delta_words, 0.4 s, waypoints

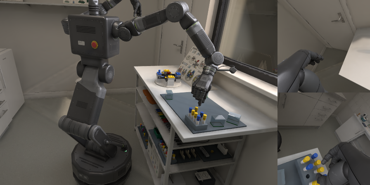R 330 402 805, -1 100 1, -63 0 -78, 14, tips 15 27 124, 16 67 126, 7 43 74, -10 40 66, -21 39 60. L -11 28 1661, 0 100 0, -41 0 -91, 96, tips 15 12 123, 21 -106 124, 4 -106 125, -13 -107 122, -28 -104 102. Base. Camera 1367, 2 41 91, 100 -4 0

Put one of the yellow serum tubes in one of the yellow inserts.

R right 13 down 24 near 44 ccw 4 tipright 1 open 1t500500500i500500500m500500500r500500500l500500500 L right 0 tipaway 0 B500500500
